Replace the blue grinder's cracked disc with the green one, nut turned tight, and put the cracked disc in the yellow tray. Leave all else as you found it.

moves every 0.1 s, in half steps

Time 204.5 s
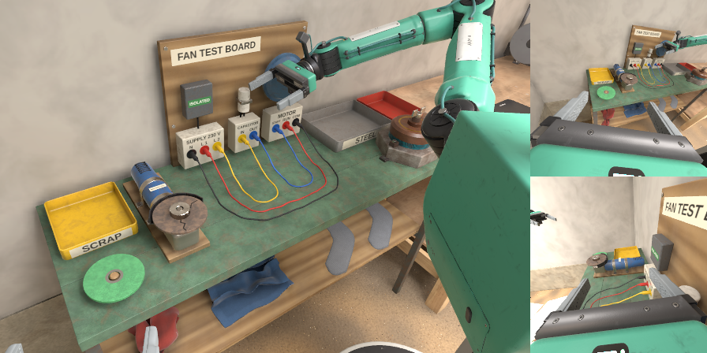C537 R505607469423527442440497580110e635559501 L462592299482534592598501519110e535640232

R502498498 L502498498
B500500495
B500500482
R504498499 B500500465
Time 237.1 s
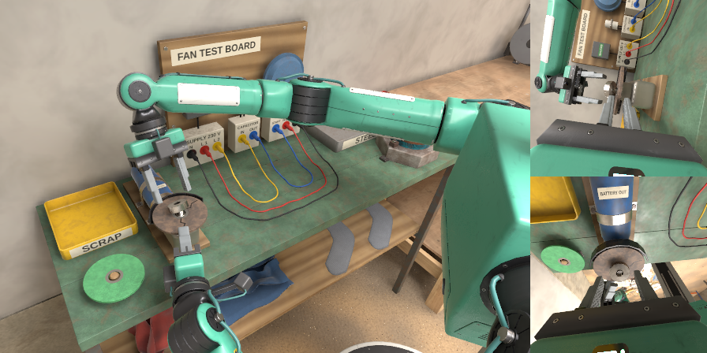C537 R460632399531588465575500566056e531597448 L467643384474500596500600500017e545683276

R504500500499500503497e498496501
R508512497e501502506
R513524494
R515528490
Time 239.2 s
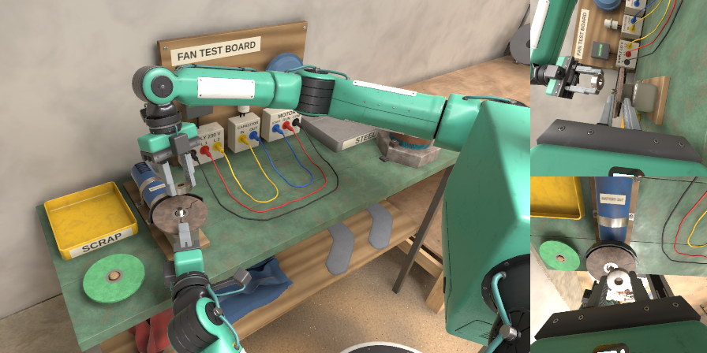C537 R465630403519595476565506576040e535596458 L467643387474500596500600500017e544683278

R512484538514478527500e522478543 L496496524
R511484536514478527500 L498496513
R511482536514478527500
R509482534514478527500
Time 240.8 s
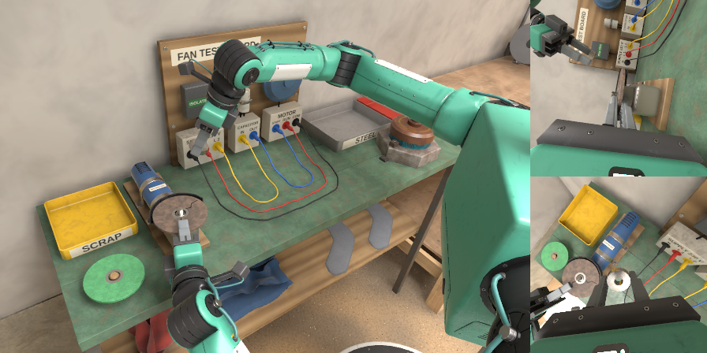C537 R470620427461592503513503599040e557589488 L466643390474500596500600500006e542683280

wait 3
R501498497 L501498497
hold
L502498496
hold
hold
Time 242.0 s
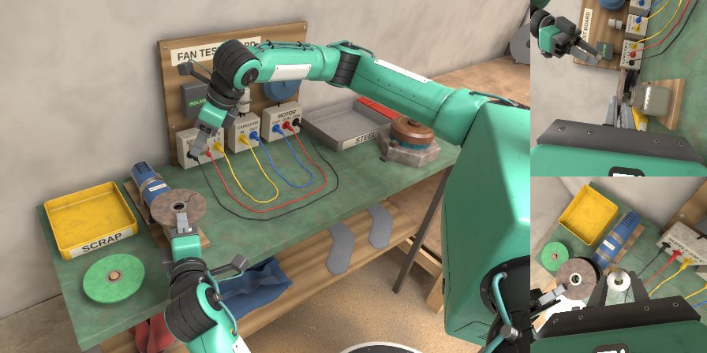C537 R469620426461592503513503599040e556589488 L465636389474501596500600499006e538682281

L465460515494498499500e451476531
L438474525491498496500e437466539
L420486534486498497500e428456543
L410496537482496494500e424450548
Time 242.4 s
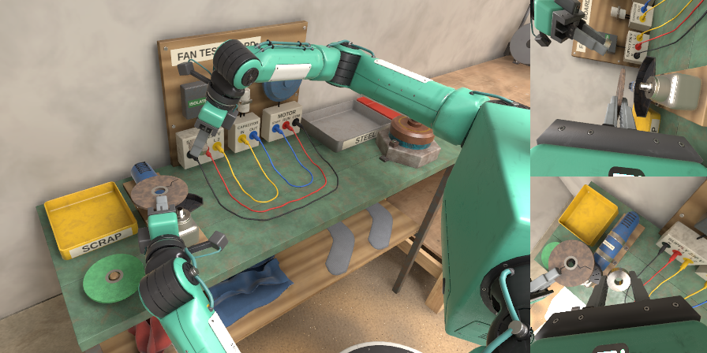C537 R469620426461592503513503599040e556589488 L453630394473508596502600493006e526675287

L407500537480496494500e424444548
L408504534477496493500e425436547
L411510532473496491500e430430546
L414514532470494490500e434424548
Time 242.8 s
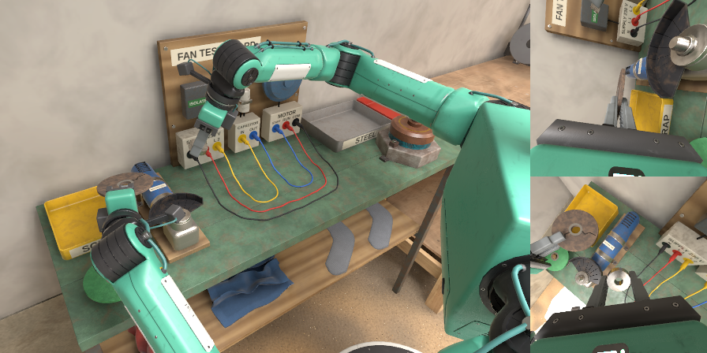C537 R469620426461592503513503599040e556589488 L433632402472526592509597476006e510662297

L416516531468494490500e437418554
L416518528466494491500e440412559
L423520527466494491500e446408564
L428518524469494491500e454406566
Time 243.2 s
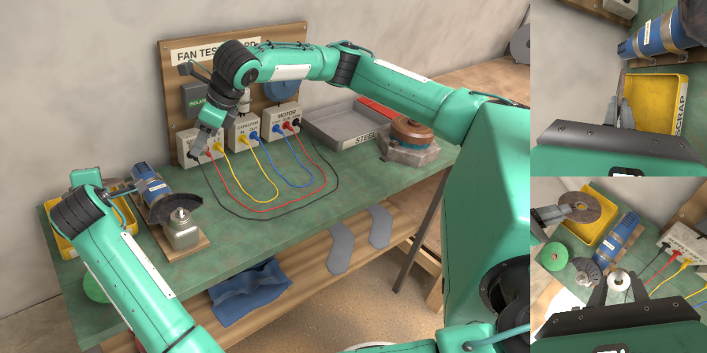C537 R469620426461592503513503599040e556589488 L415636408471549582517587454006e498644308

L445512518474496493500e469418560
L464506511483498496500
L484502505492498498500
hold
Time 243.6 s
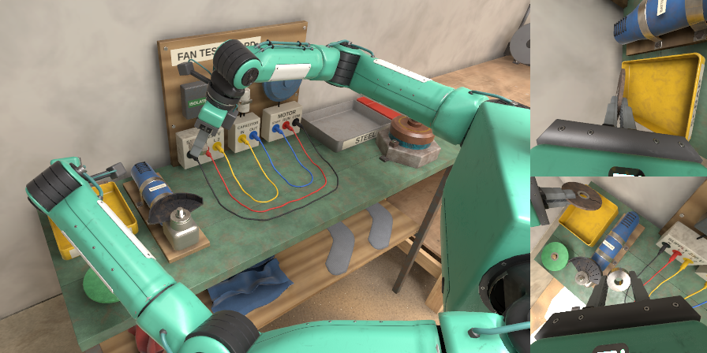C537 R469620426461592503513503599040e557589488 L406639411472561574522579443006e493631317

hold
hold
L501514502
L500530507
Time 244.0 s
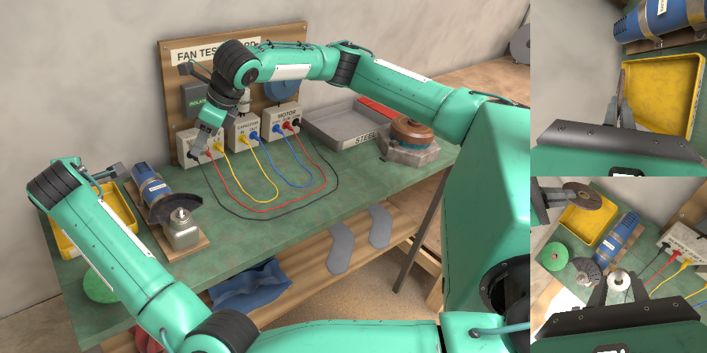C537 R469620426461592503513503599040e557589488 L406640412472562574522579442006e493632317

L501540509
L501542509
L501538506
L501530506500502500500
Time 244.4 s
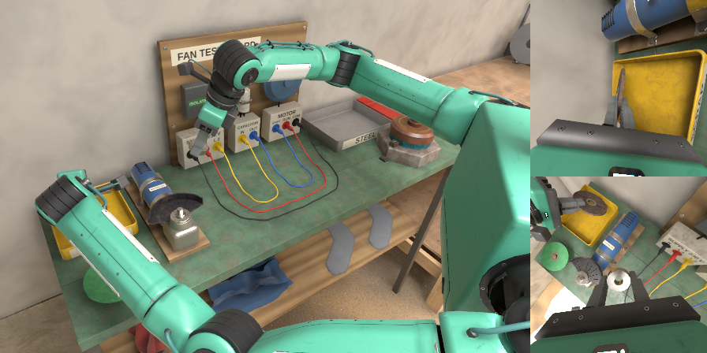C537 R469620426461592503513503599040e557589488 L406649414472562574522579442006e495634319

L502514503
L503502501500500500540
L504498495501500502540
L505498492501500502540
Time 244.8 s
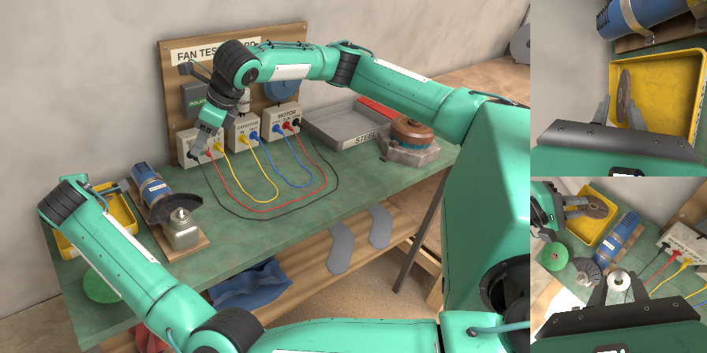C537 R470620426461592503513503599040e557589488 L406651414473562574521579442042e495634319

L505500492500500500540
L505498492500500500540
L505498492500500500529
L505494490
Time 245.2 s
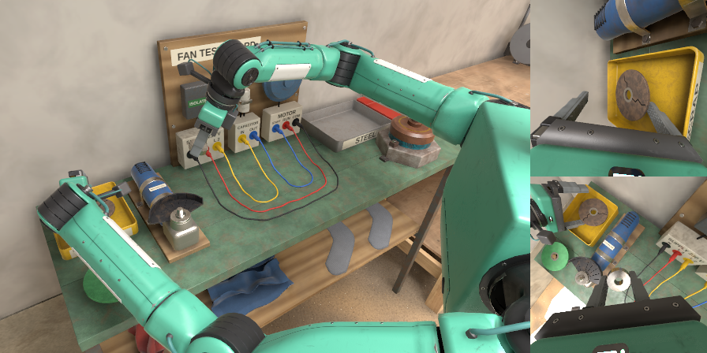C537 R469620426461592503513503599040e557589488 L406652413473561574521579442110e495636318

L508490486
L508486483
hold
L504496495
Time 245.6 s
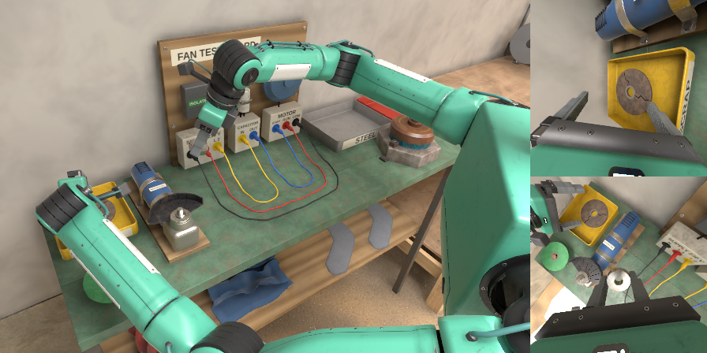C537 R470620426461592503513503599040e557589488 L407650410473561574521579442110e495637315

hold
hold
L506476491
L509456480500500500460e496496490
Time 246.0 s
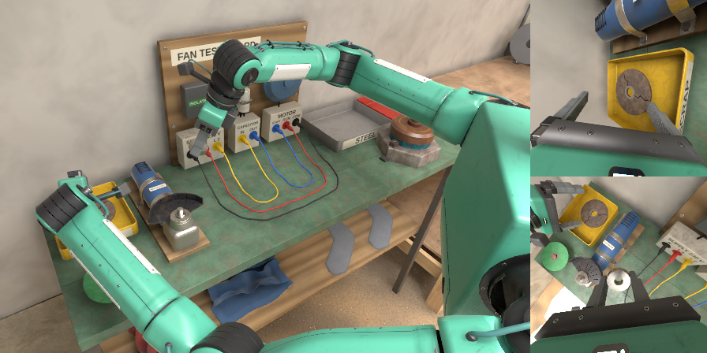C537 R469620426461592503513503599040e557589488 L407649410473562574521579442110e495637314

L517444463504498502460e499510472
L528450450507496503460
L543468433513494506460
L555490421518492510460
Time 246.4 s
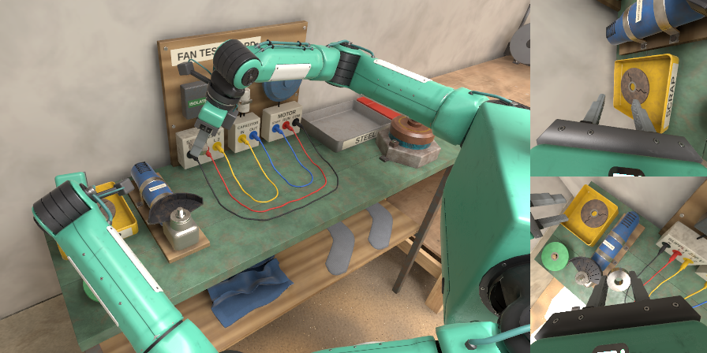C537 R469620426461592503513503599040e556589488 L413639400469557576521582447039e497643303

L560506415522492512478e556588409
L561506417524492511500
L561508417524492511500
L561508417525490513500
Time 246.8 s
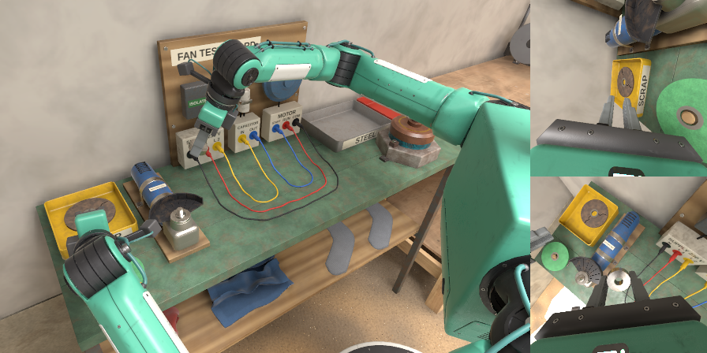C537 R469620426461592503513503599040e556589488 L425641383459541581516591462017e510660283

L560512415525490513500e589566423
L559514416525490513500e596562431
L559516416527490514500e601554432
L560518418527490514500e608546435
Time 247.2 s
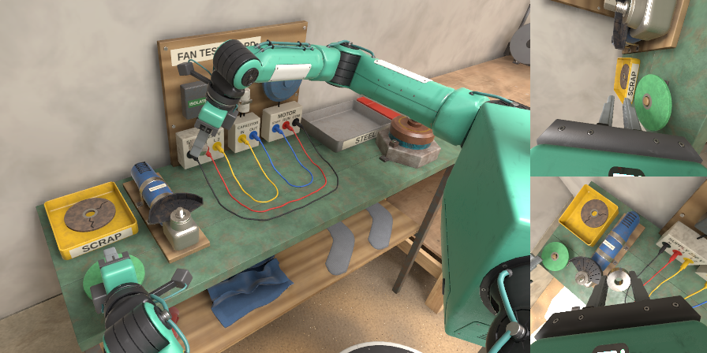C537 R469620426461592503513503599040e556589488 L438643365450522584509598480017e530673267

L558518419525490513500
L552516425525490513500
L541512441520492509500
L530508460513494506500
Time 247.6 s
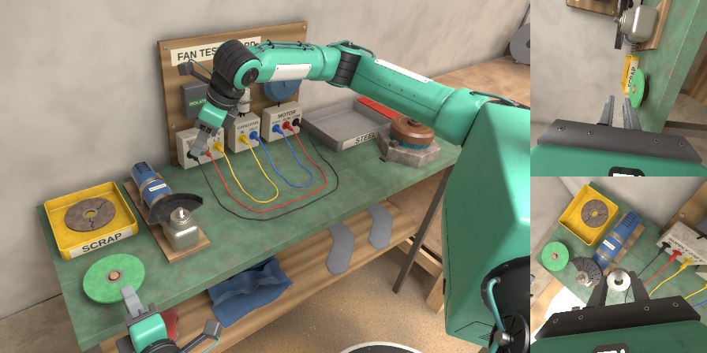C537 R470620426461592503513503599040e556589488 L449647349443504582502600497017e551678255

L514504482508496505500
L506500494
hold
hold
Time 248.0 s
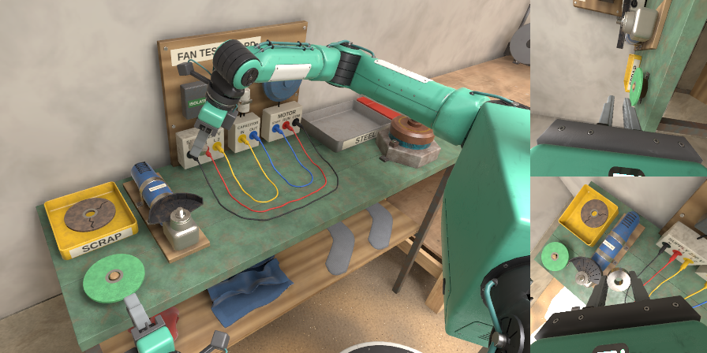C537 R469620426461592503513503599040e556589488 L450648347442500581500600500017e555679253

hold
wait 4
L496518509
L490540518
L482554528500502500500
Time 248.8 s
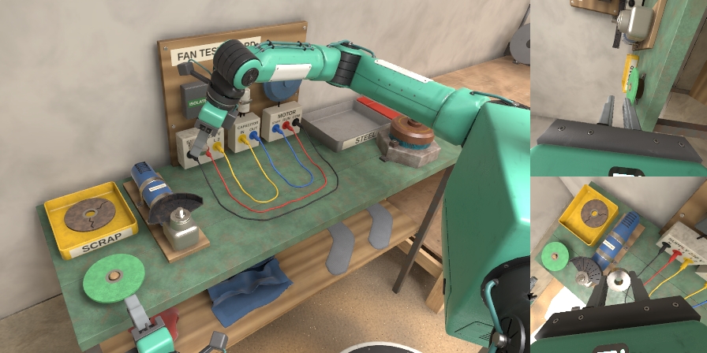C537 R469620426461592503513503599040e556589488 L449652349442500581500600500017e555680254

L478552533
L474536537
L473516543497500499500e470510547
L473502540
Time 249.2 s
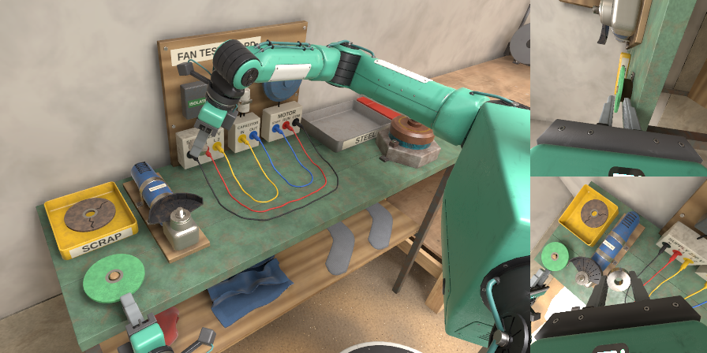C537 R469620426461592503513502599040e556589488 L443660357443500582500600500017e551681262

L477498535
L487498520
hold
hold
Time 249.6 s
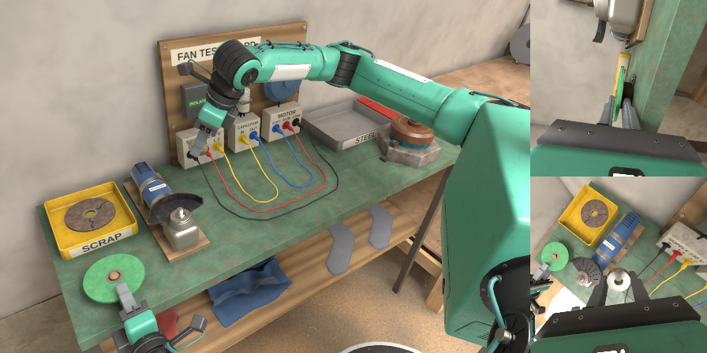C537 R469620426461592503513503599040e556589488 L440660361443501582500600499017e547682266

L502496499500500500483
hold
L503498501
hold
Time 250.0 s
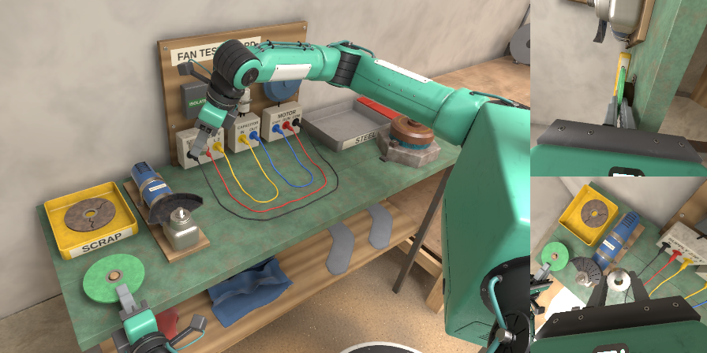C537 R469620426461592503513503599040e556589488 L440660361443501582500600499006e547682266

hold
hold
L503478501500500500500
L503456501
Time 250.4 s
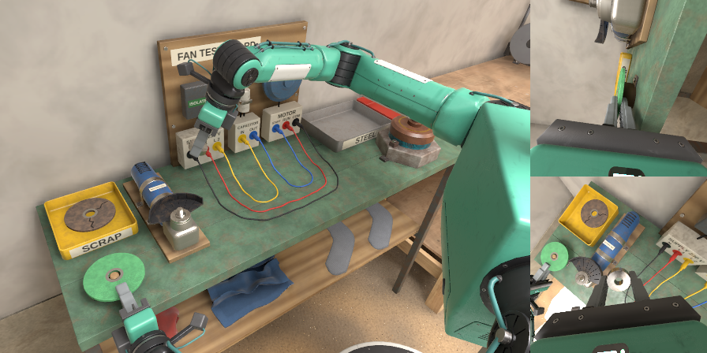C537 R469620426461592503513503599040e556589488 L440658362442501582501600499006e547682266

L507428503
L514414510e479496520
L521408518501504502500e476496526
L528418525501508502500
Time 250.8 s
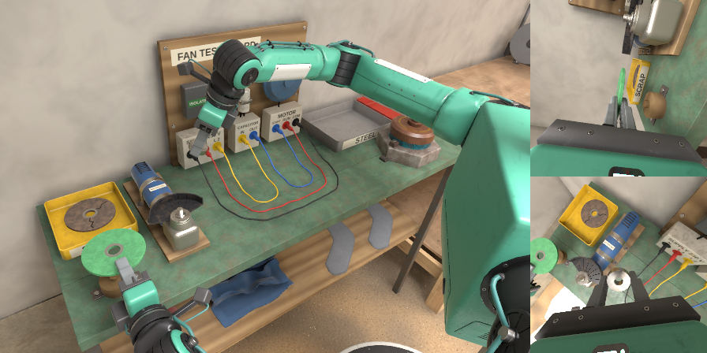C537 R469620426461592503513503599040e556589488 L442643364443501582501600499006e543681269

L541444540501516502500
L555466555501526502500
L565484563501532502500
L570494567501534502500e481494512
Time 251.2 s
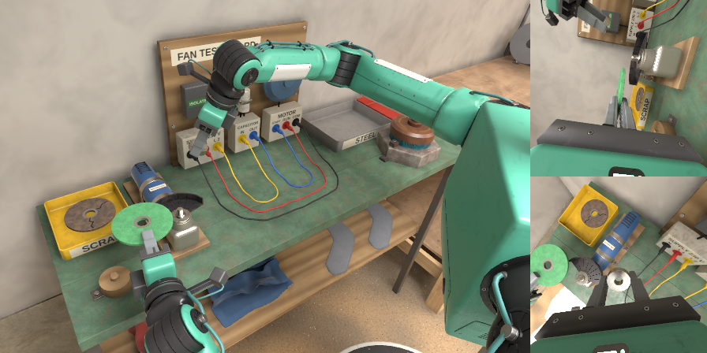C537 R469620426461592503513503599040e556589488 L454635376460501592500600499006e537678270

L566500565503530501500
L558502558503522501500
L546504544500512500500
L534504533
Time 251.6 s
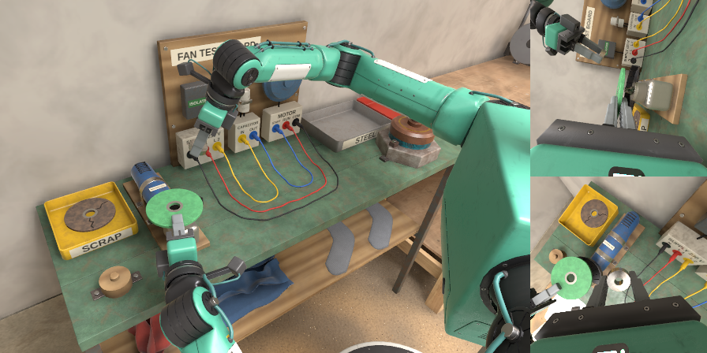C537 R469620426461592503513503599040e556589488 L465636387473500596500600500006e536679274

L519502516
hold
hold
hold
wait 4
